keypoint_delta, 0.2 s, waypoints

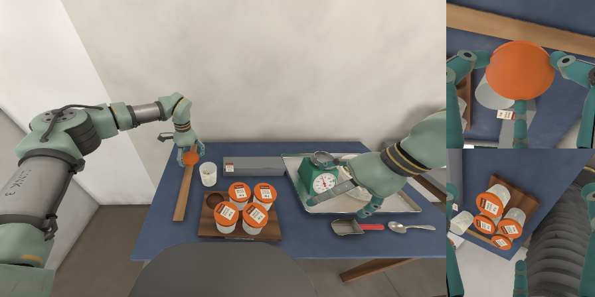R 291 346 227, -22 95 21, -13 19 -97, 142, tips 0 -83 146, 71 41 147, -71 41 146. L -151 454 479, 0 100 1, -68 0 74, 78, tips 0 46 146, 41 -24 147, -41 -24 146. Base. Head 0 40. Camera 1368, 0 65 76, 100 0 0

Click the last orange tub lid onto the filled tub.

R501500500t500500500i500500500m500500500 L584498472525501499477500499t500483497i477513494m522512495 B500501500 E500500
